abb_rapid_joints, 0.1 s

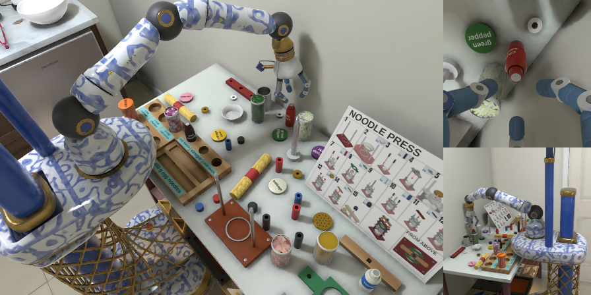R joints -4 62 -40 58 30 60 -29, 679 -188 147, 10 -18 -98, 99 2 10, 47, tips 0 -32 147, 27 16 147, -27 15 146. Torso joints 565. Base. Camera 31 -720 878, 34 54 -77, 77 -63 -10
MoveAbsJ [-4.4,62.5,-39.6,58.5,30.2,59.7,-28.6], vmax, fine, tool0;
g_MoveTo 46.9;
Set_thumb [0.0,-31.8,146.6];
Set_index [27.1,15.8,146.5];
Set_middle [-27.3,15.3,146.3];
Set_torso [564.6];
Set_base [0.0,0.0,0.0];

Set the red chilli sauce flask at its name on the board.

MoveAbsJ [-5.0,64.1,-41.4,58.6,32.8,59.0,-29.8], vmax, fine, tool0;
g_MoveTo 47.4;
Set_thumb [0.0,-31.9,146.9];
Set_index [27.3,16.0,146.6];
Set_middle [-27.6,15.4,146.4];
Set_base [-0.1,0.0,0.0];
